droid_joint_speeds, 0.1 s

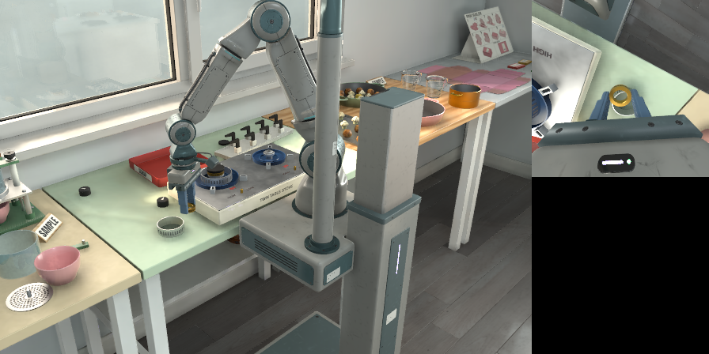R joints -33 17 24 128 -11 37 35, 279 304 83, 0 0 -100, -50 86 0, 38. Torso joints 481. Base. Camera -801 1013 795, 66 -61 -44, -69 -73 -1

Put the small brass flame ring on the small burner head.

[0.58, -0.44, -0.04, 0.31, 0.31, 0.07, -0.84, 0.76, 0.000, 0.000, 0.000, 0.00]
